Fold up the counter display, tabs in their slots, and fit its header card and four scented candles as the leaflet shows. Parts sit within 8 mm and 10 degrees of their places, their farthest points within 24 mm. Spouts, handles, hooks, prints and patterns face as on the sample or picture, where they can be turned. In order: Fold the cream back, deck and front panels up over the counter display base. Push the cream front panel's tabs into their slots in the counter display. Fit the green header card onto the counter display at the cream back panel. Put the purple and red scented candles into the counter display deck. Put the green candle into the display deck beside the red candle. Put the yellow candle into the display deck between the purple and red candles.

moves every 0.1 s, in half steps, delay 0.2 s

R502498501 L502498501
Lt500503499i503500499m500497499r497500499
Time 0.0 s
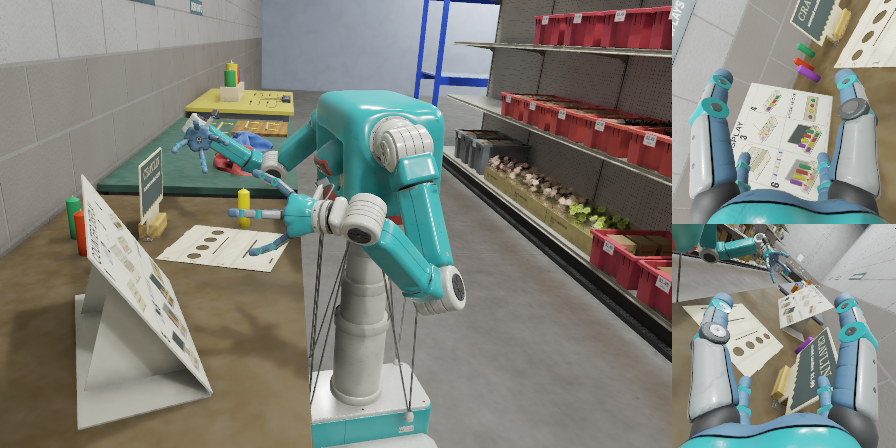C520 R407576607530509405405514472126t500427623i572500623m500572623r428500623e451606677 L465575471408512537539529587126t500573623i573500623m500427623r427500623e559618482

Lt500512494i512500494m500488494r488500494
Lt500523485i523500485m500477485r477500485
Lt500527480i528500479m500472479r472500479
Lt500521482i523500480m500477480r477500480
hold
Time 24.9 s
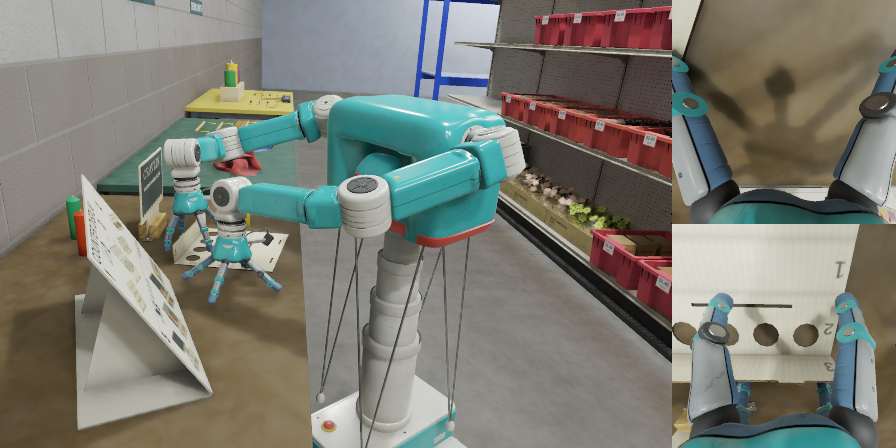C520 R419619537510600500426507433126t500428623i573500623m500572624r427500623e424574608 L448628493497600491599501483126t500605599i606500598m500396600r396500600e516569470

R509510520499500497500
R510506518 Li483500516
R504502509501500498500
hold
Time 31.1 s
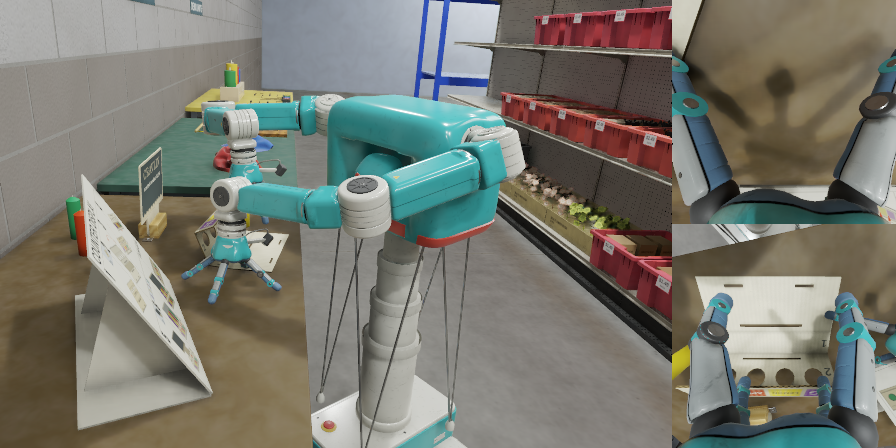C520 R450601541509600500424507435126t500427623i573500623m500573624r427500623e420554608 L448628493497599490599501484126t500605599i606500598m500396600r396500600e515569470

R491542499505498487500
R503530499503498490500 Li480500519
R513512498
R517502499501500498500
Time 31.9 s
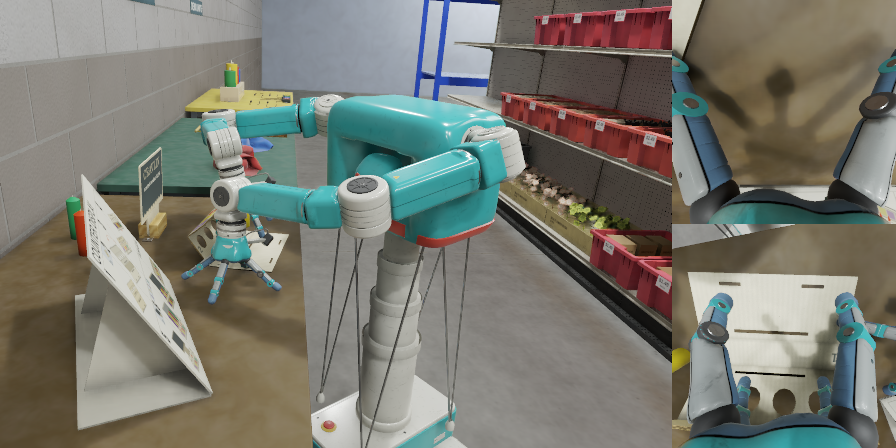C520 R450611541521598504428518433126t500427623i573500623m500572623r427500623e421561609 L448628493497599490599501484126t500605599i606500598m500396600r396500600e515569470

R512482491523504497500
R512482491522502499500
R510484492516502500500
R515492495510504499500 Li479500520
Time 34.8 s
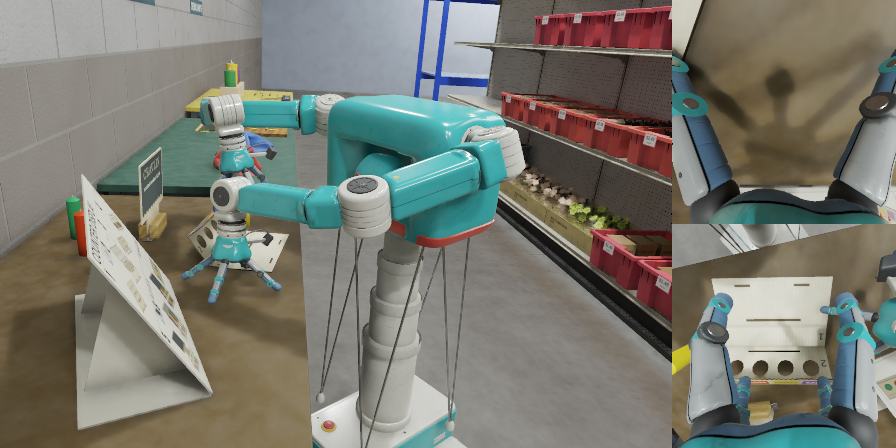C520 R446593541517599501424513436126t500427623i573500623m500572623r427500623e420552610 L448628493497600490599501484126t500605599i605500598m500396600r396500600e515569470

R449546504498498496500
R467560501499500495500
R483562501500500493500
R494554499 Li476500521
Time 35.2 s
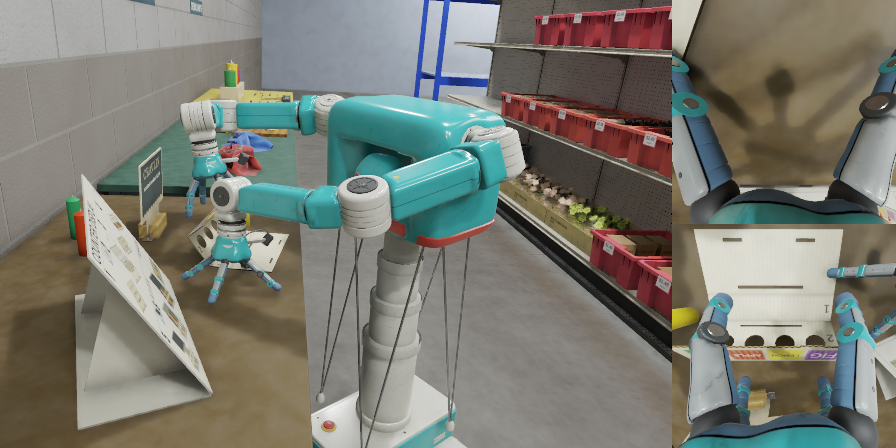C520 R431599542518598499425513435126t500427623i573500623m500572623r427500623e420555615 L448628493497599490599501484126t500605599i605500598m500396600r396500600e515569470

R501540498500500496500e502514501
R508528498499500495500
R514516499499500495500
R520504498500500496500
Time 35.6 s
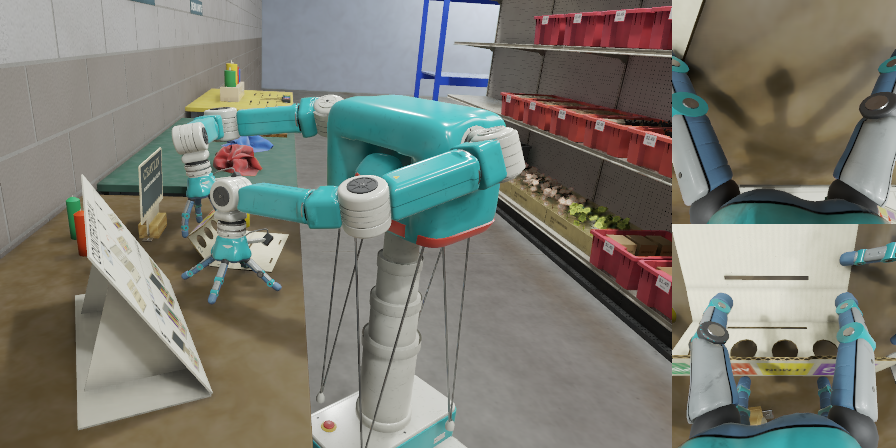C520 R429611542522598499426516435126t500427623i573500623m500572623r427500623e421560615 L448628493497600490599501484126t500605599i605500598m500396600r396500600e515569470

R523494497500500496500 Li476500521
R525488496504498493500
R530484497510496492500
R534482494514494492500m500500501
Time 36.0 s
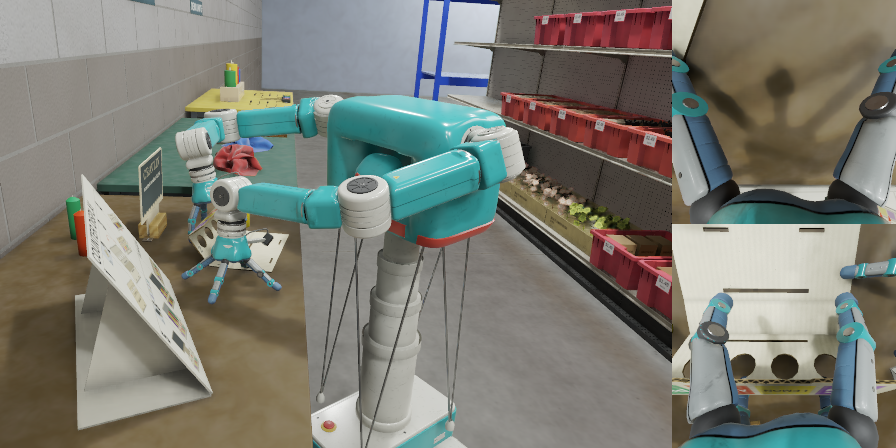C520 R433612542525597498427518435126t500427623i573500623m500573623r427500623e421562615 L448628493497600491599501484126t500605599i605500599m500396600r396500600e515569470

R535482493518494490500
R532484493522494487500m500499501
R528486491523492488500
R529488490525496489500m500498501e505488449
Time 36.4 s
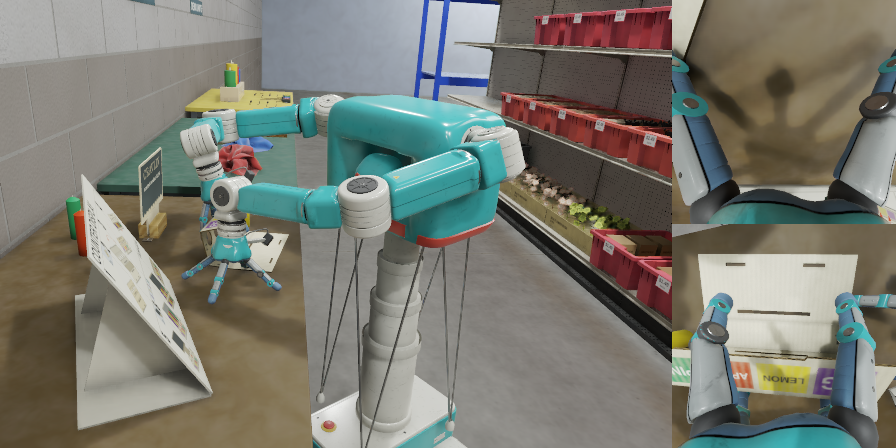C520 R441608541531595509430529434126t500427623i573500623m500574623r427500623e421561609 L448628493497600490599501484126t500605599i605500599m500396600r396500600e515569470

R530490488522500490500e504478454
R528496489515502490500e504488465
R527500490510504492500
R523502493507506497500m500498500
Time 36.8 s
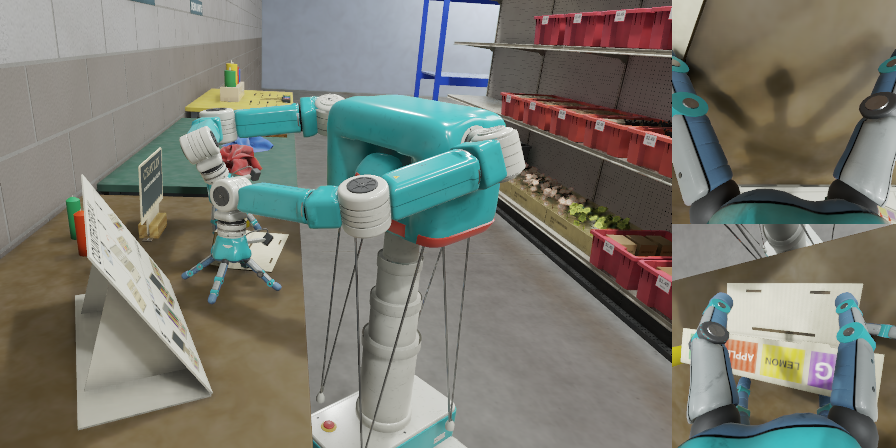C520 R448606540538589526435546439126t500427623i573500623m500573623r427500623e421558598 L448628493497600490599501484126t500605599i605500599m500396600r396500600e515569470

R519504495
R511502497500502500500
hold
Li475500521
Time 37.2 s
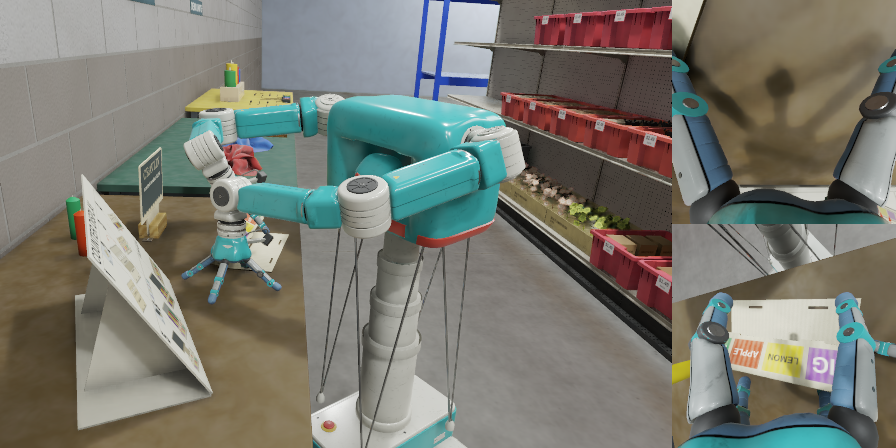C520 R453606538541586529434550444126t500427623i573500623m500572623r427500623e422558595 L448628493497600491599501484126t500605599i605500599m500396600r396500600e515569470

hold
R501500498
R507500497501500498500m500500501
R512498495501502498500
R516498496500504500500 Li476500521
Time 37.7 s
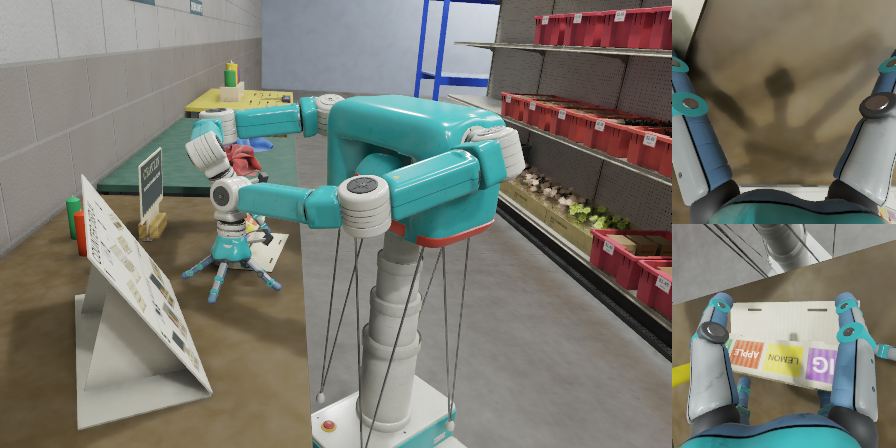C520 R454606538542586528434550445126t500427623i573500623m500572623r427500623e422559595 L448628493497600491599501484126t500605599i605500599m500396600r396500600e515569470

R521496496499504502500
R524496495499504502500
R526496495497504501500m500496501
R530496497493504503500 Li475500522
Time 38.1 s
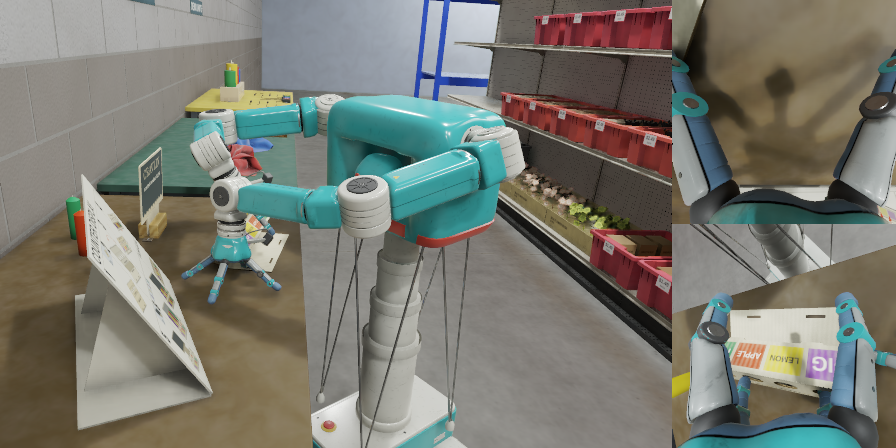C520 R457606538542586527432550447126t500427623i573500623m500575623r427500623e422559595 L448628493497600491599501484126t500605599i605500598m500396600r396500600e515569470

R533496499491504507500m500494502
R533498499490504508500m500493502
R534502497491502511500m500493503
R532504498491502511500m500493503
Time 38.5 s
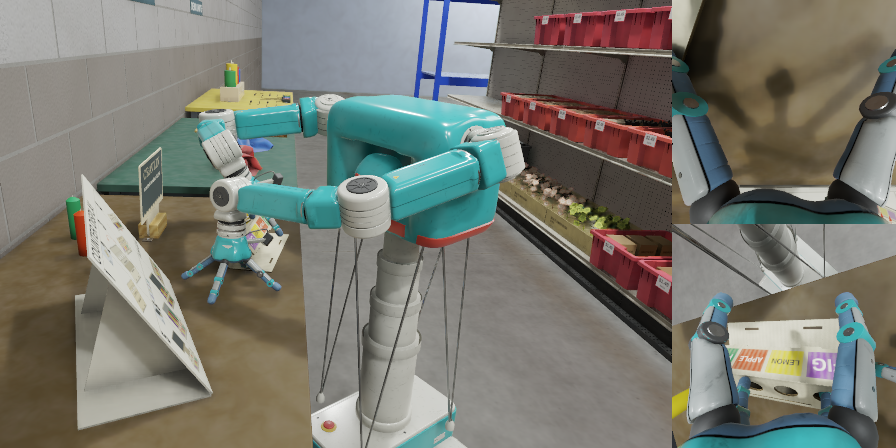C520 R463606537541588523428546449126t500427623i573500623m500576621r427500623e422559595 L448628493497600491599501483126t500605599i605500598m500396600r396500600e516569470

R529504499491502511500m500493503r501500501
R525506501492500509500m500492503 Li474500522
R521508501493500508500r502500501
R513504501m500491503r502500501
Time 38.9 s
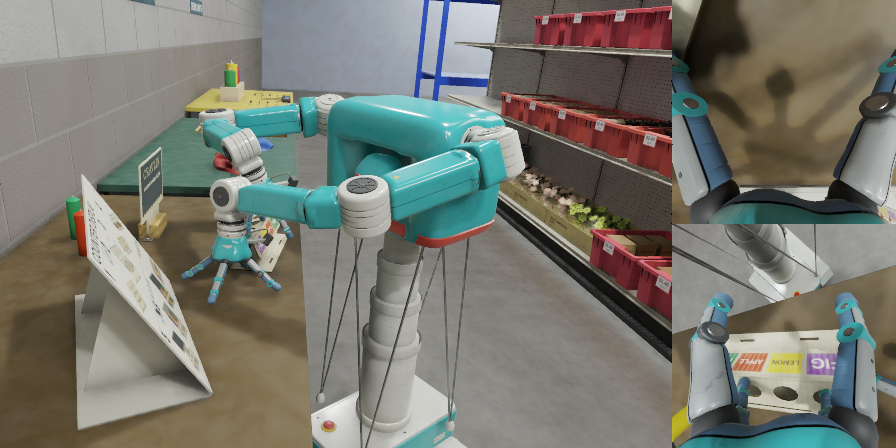C520 R469607537534593517423537448126t500427623i573500623m500575622r426500622e422559594 L448628493497600491599501484126t500605599i605500598m500396600r396500600e515569470

R506500501498500503500m500491504 Li474500522
hold
R502500501r502500501
hold
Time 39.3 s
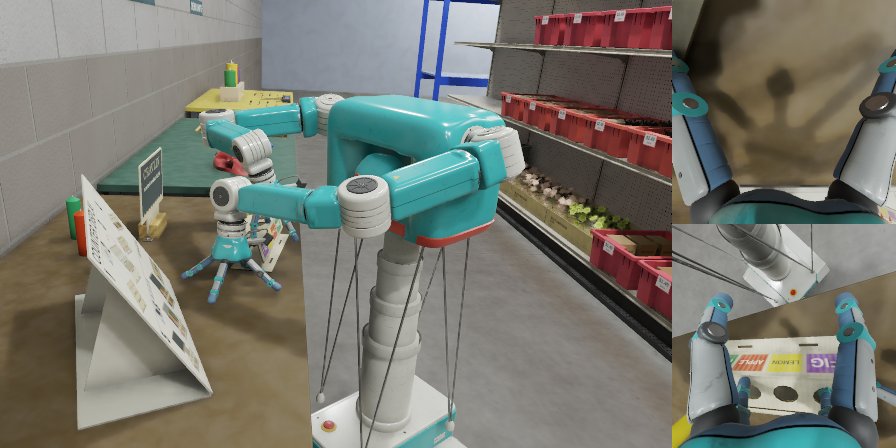C520 R472608536530594515421533448126t500427623i573500623m500574622r427500623e423559593 L448628493497600491599501484126t500605599i605500599m500396600r396500600e515569470

Rm500491503
R502500501m500490503r502500501
R508504502
R513508501
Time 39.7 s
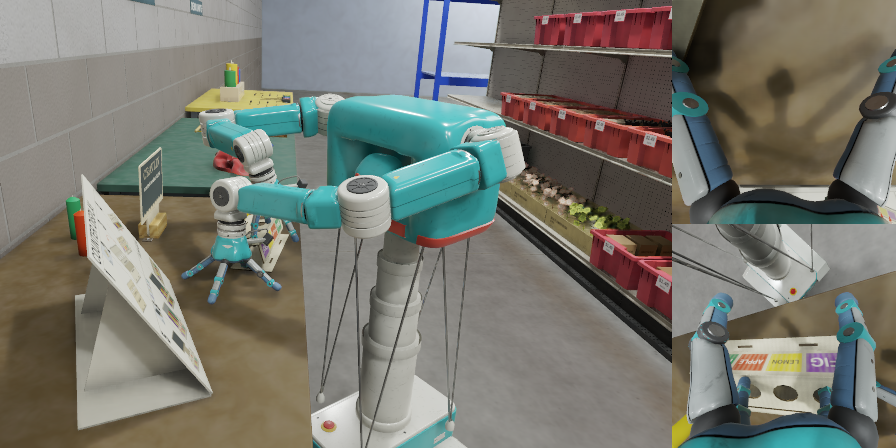C520 R472608536529594515421533448126t500427623i573500623m500574623r427500623e423559593 L448628493497600491599501484126t500605599i605500599m500396600r396500600e515569470

R513508501 Li474500522
R513508501
R509506501m500490504
hold
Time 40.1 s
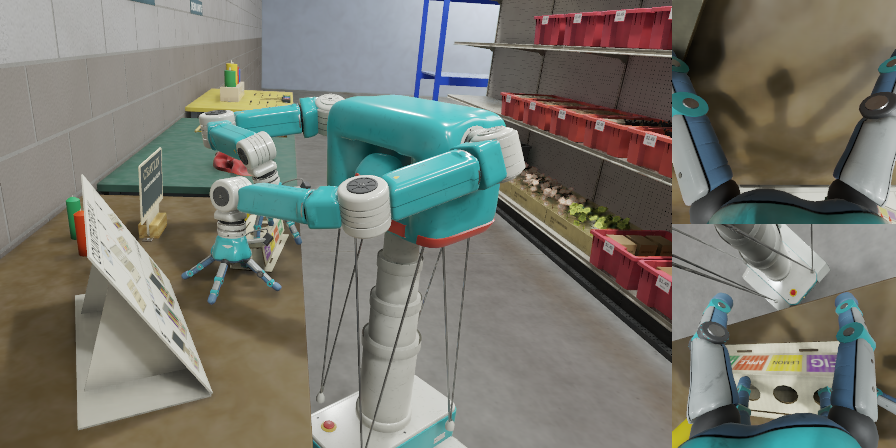C520 R474610536529594515421533448126t500427623i573500623m500573623r427500623e423560592 L448628493497600491599501484126t500605599i605500599m500396600r396500600e515569470

R503502502
hold
hold
hold
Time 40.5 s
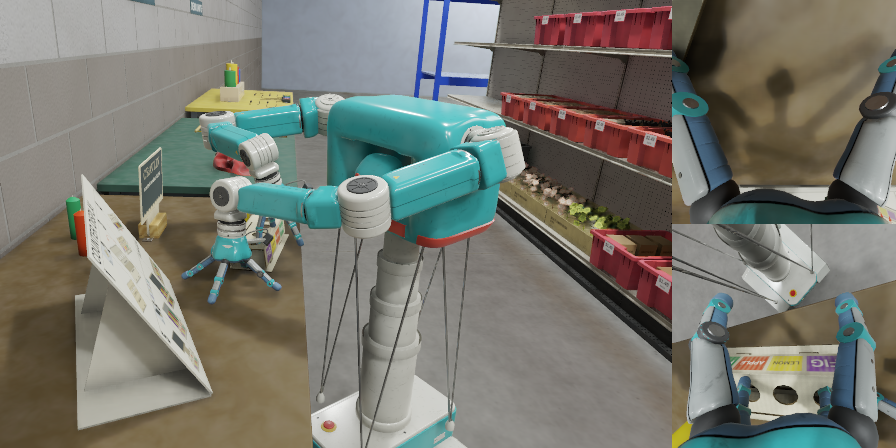C520 R475611536529595515421532448126t500427623i573500623m500574623r427500623e423560591 L448628493497600491599501484126t500605599i605500599m500396600r396500600e515569470

R501500503496498500500
R501502503m500489504r502500500
hold
R500504500
hold
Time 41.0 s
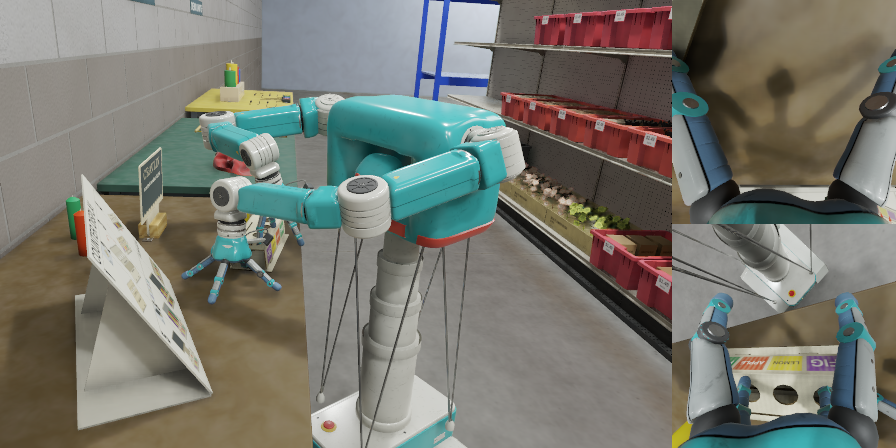C520 R475611536529595514421532447126t500427623i573500623m500574623r428500623e423560592 L448628493497600491599501484126t500605599i605500599m500396600r396500600e515569470

Rm500489504
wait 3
R501502503
R503502502m500489503
Rr502500501
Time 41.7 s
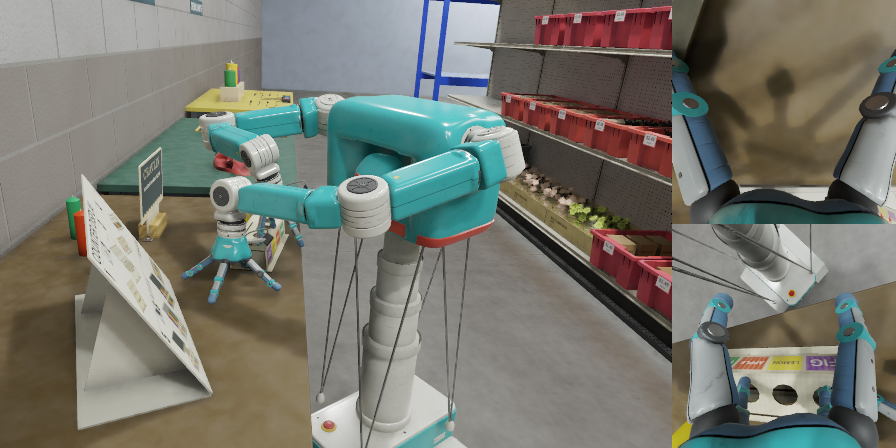C520 R475611536529595514421532447126t500427623i573500623m500573623r427500623e423561592 L448628493497600491599501484126t500605599i605500599m500396600r396500600e515569470

R503502502r502500502
R505502503
R505504503 Li473500523
R502506504494498499500
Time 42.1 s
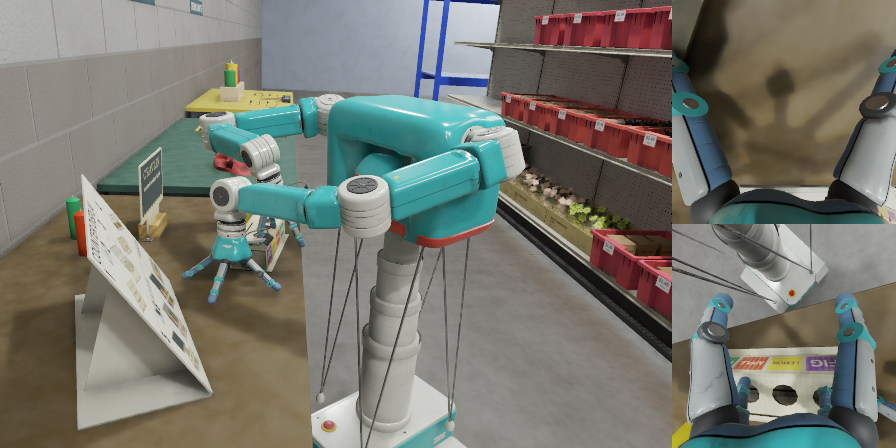C520 R475611536529595514421532447126t500427623i573500623m500572623r427500623e423561591 L448628493497600491599501484126t500605599i605500599m500396600r396500600e515569470

hold
R501508505494500499500
hold
hold
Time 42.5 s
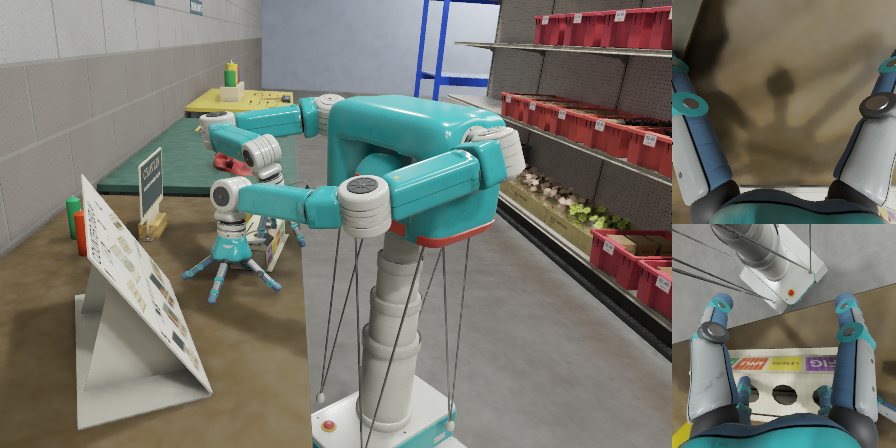C520 R476611536528595513421531447126t500427623i573500623m500573623r427500624e423561591 L448628493497600490599501484126t500605599i605500598m500396600r396500600e515569470

R502506504496498495500m500490504
R502502504499498495500
R502500504r503500500
R502498501498500496500
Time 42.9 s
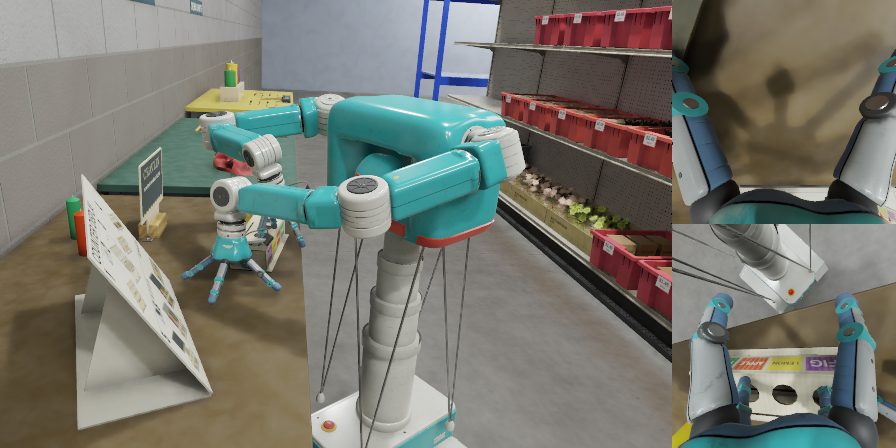C520 R476611536528595514421531447126t500427623i573500623m500573623r427500624e423561591 L448628493497600491599501484126t500605599i605500598m500396600r396500600e515569470

R499496502
Li472500523
R495498501 Li472500524
R492500502r501500501
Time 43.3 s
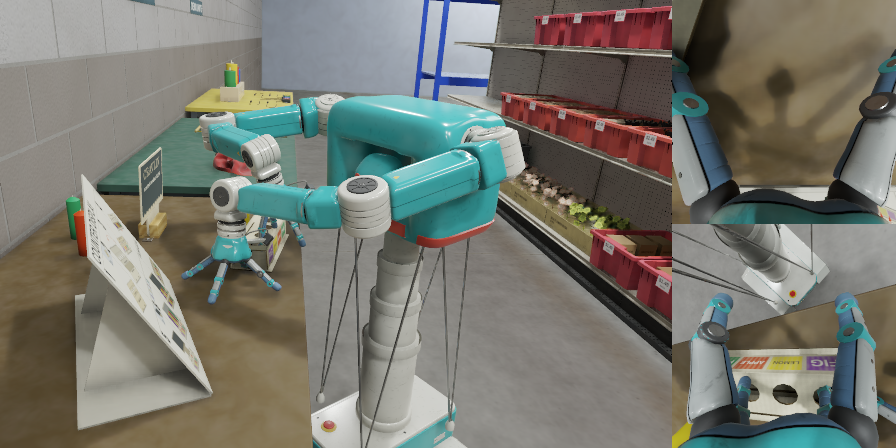C520 R476611536529595514421532448126t500427623i573500623m500572624r428500623e423561591 L448628493497600491599501484126t500605599i605500598m500396600r396500600e515569470

hold
R496500502
Rm500492502
Li471500524
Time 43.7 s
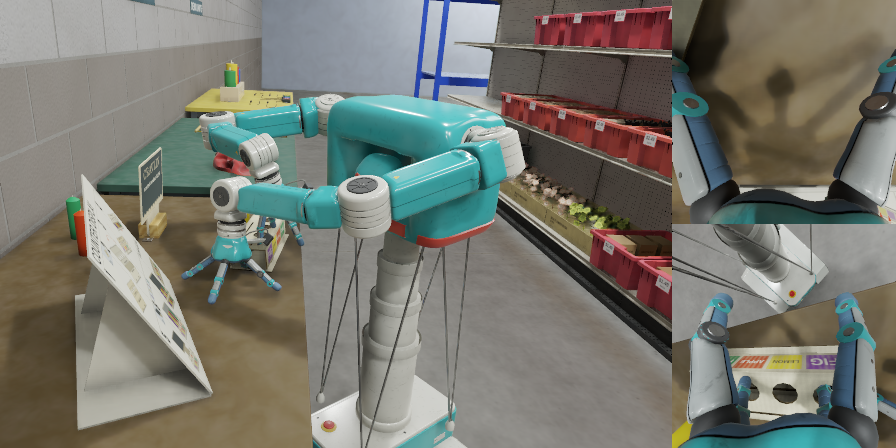C520 R475611536530595514421532447126t500428623i573500623m500571624r428500623e423560592 L448628493497600490599501484126t500605599i605500598m500396600r396500600e515569470

Rm500493502r499500500
R496502502
Rm500494502
R496502502
R496502502m500494502r499500499
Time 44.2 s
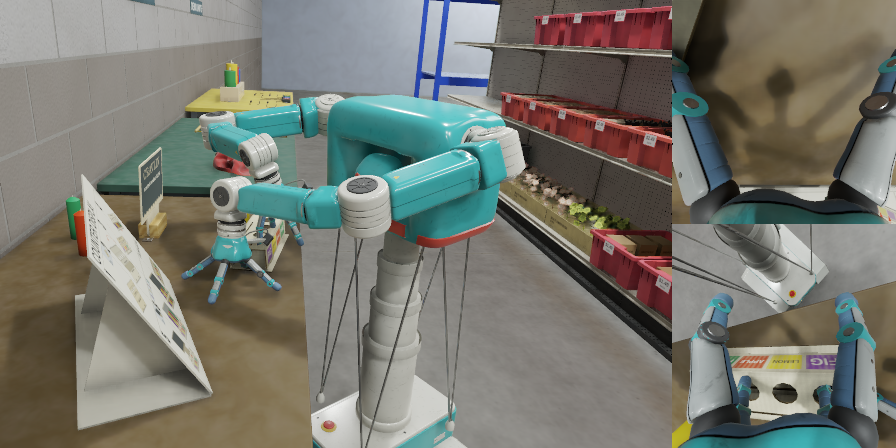C520 R475611536530594514421532447126t500428623i573500623m500571624r428500624e423560592 L448628493497600491599501484126t500605599i605500598m500396600r396500600e515569470

Rm500495502
hold
Rr498500499
Rm500495502 Li470500524
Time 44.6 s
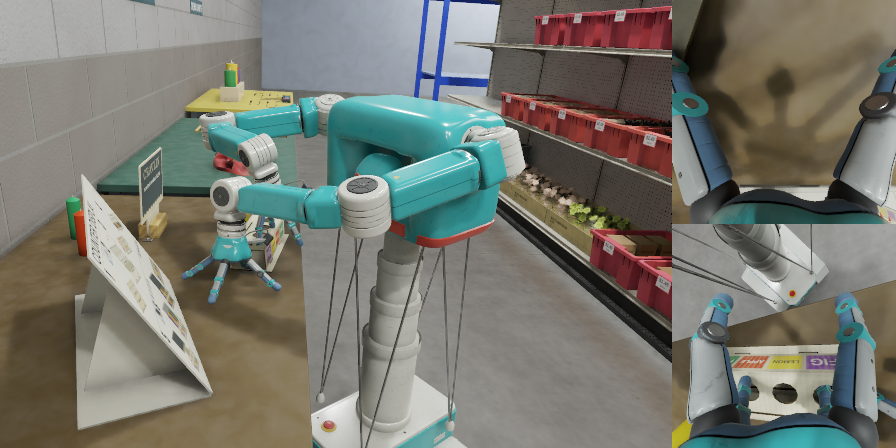C520 R474611536530594514421532447126t500428623i573500623m500572624r428500623e423561592 L448628493497600491599501484126t500605599i605500598m500396600r396500600e515569470

hold
R501502503
R502502501m500495502
R503502502
hold
R502502501r499500500
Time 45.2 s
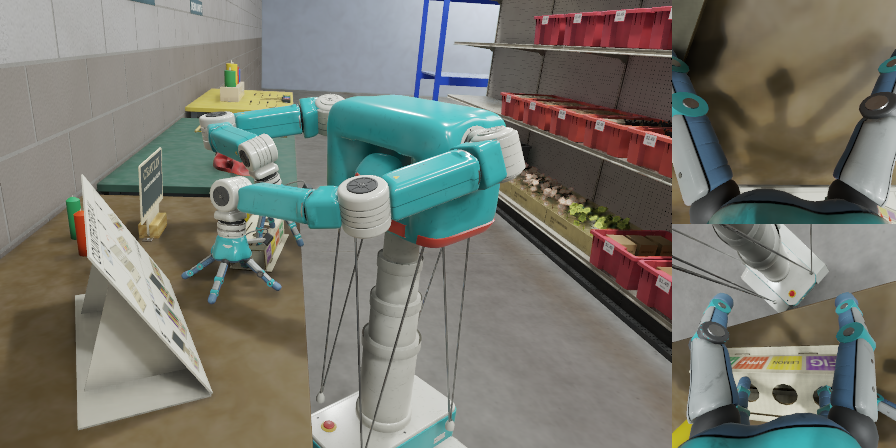C520 R475611536529595514421532447126t500428623i573500623m500573623r427500623e423561592 L448628493497600491599501484126t500605599i605500599m500396600r396500600e515569470

R502502501
R502502501m500494502
R503502502
R505502503497500501500
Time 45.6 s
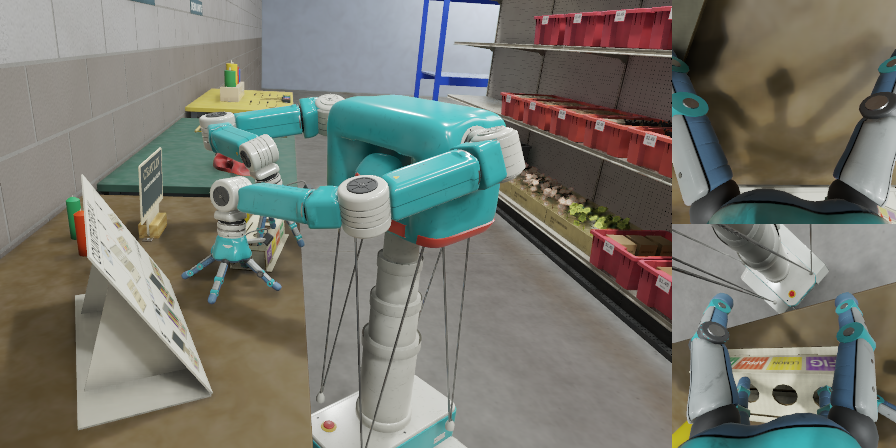C520 R475611536529595514421532447126t500428623i573500623m500573623r427500623e423561592 L448628493497600491599501484126t500605599i605500599m500396600r396500600e515569470

R505502503
hold
R503504502497500498500r502500501
Rm500492503 Li471500524
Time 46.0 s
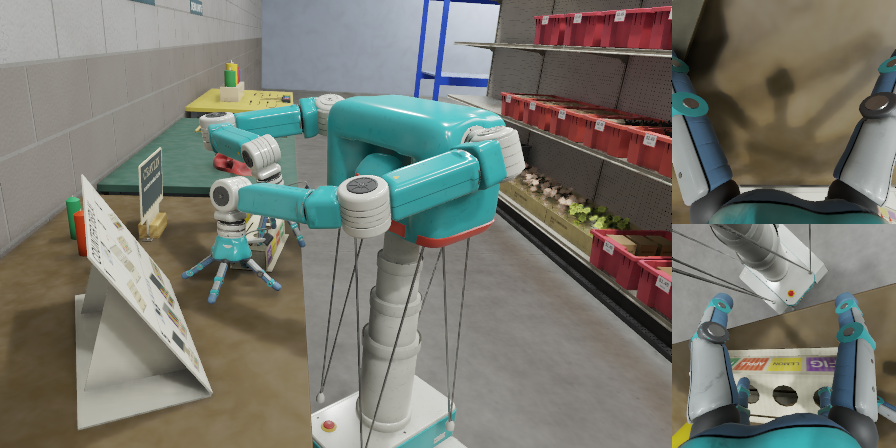C520 R476611536529595513421531447126t500428623i573500623m500574622r425500622e423561592 L448628493497600491599501484126t500605599i605500599m500396600r396500600e515569470

R502506504496500500500m500491503
Rr503500502
Rr504500502
Rm500491503
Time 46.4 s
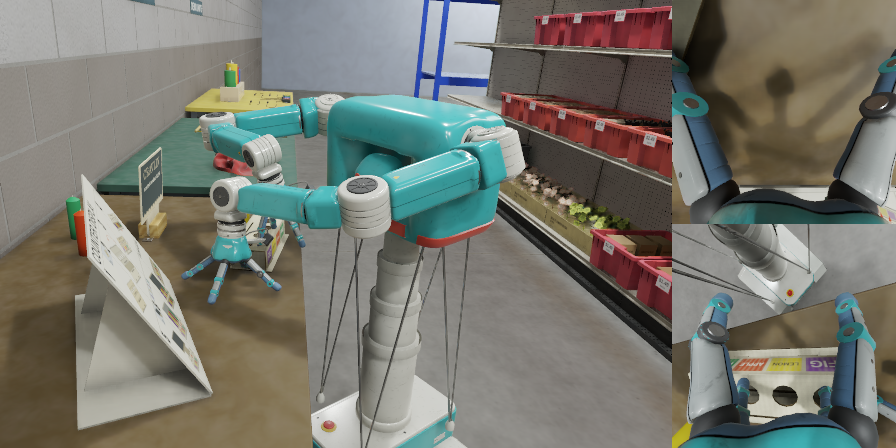C520 R476612536528595512421530447126t500427623i573500623m500574622r425500622e423561592 L448628493497600491599501484126t500605599i605500598m500396600r396500600e515569470

Rm500490504r505500502
L502526492i470500525
R502504501495502497500r505500502 L502518497482496499500
R500502500495504497500r506500502 L503508499487496499500
R499502502495506497500m500490504 L503500502491496499500
R497502501495508497500r507500502 L503496502494496499500
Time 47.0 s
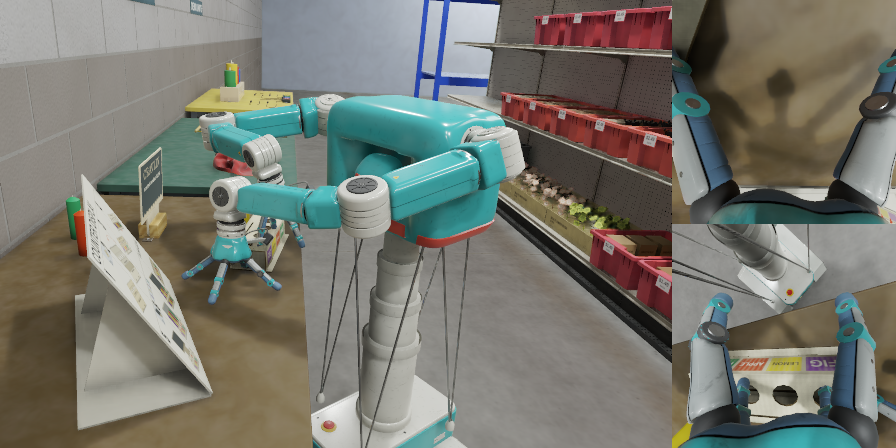C520 R476612536528595512420530448126t500427623i573500623m500573623r425500623e423561592 L448627493498600492599501484126t500605599i603500601m500396600r396500600e515569470

L501494494i478500516
R499502502497506498500m500493502r507500502 L499492486490496501500i483500512
Rm500495501 L498494476i488500509
R501502503498504499500 L496496467i494500504
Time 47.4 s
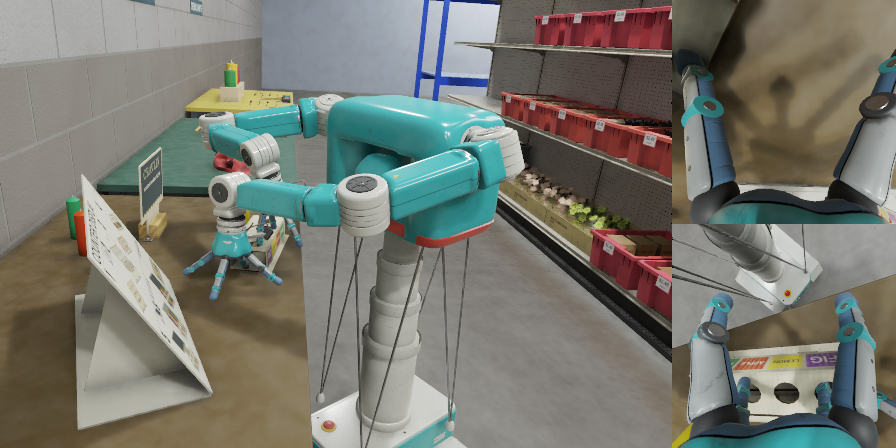C520 R475611536529595510418530451126t500427623i573500623m500570625r427500623e423561593 L448625494499600494599500484126t500605599i592500612m500396600r396500600e515568470

R499500502498504499500m500498500 L495492462i504500497
R500494500r506500503 L494484455i508500494
R500484500m500501500 L496476456i512500490
R502472501498502499500m500504499r503500502 L496468463i516500485
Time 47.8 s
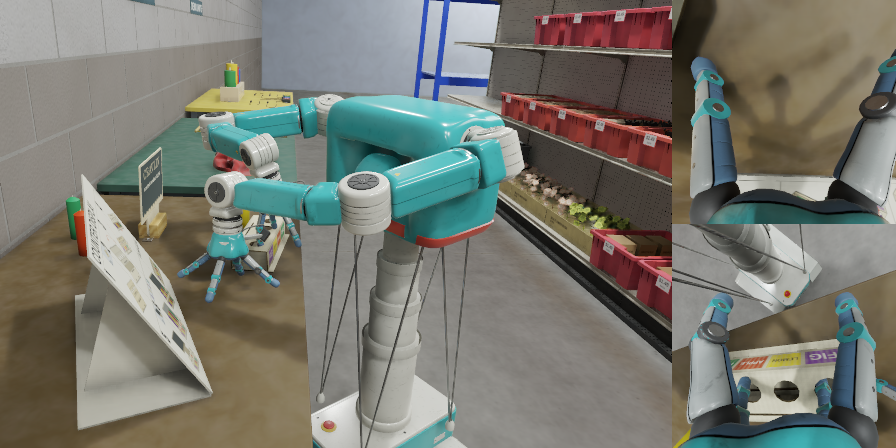C520 R475611536529595509417530453125t500428623i573500623m500567625r428500623e423561593 L447624487499600491599500486126t500605599i586500617m500396600r396500600e516567468

R502462501m500506498r497500499 L497460473i514500486
R500462500r496500498 L499458483
R501476503r496500498 L500472493
R501490503r497500499 L501488498
